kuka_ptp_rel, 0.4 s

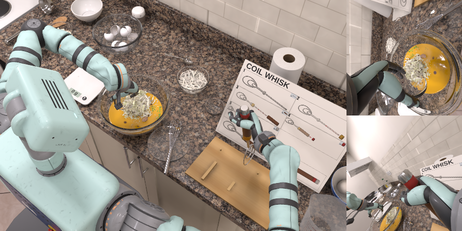R joints 30 73 -28 103 165 -49 20, 445 -203 302, -30 94 -17, 95 30 0, 0, tips 17 50 94, 19 33 59, 5 31 55. L joints 81 58 -82 127 97 -111 94, 388 183 162, -16 50 -85, -90 29 33, 64, tips 12 2 105, 18 -76 105, 3 -72 105. Torso joints 369. Base. Camera -139 -480 1197, 45 37 -81, 61 -79 -2

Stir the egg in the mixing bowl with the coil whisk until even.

R: PTP_REL {A1 0.00, A2 -0.03, A3 0.00, A4 -0.11, A5 0.05, A6 -0.10, A7 -0.02}
L: PTP_REL {A1 -16.19, A2 14.88, A3 14.10, A4 -1.14, A5 -3.28, A6 31.01, A7 -19.99}
L: GRIP(49.3)
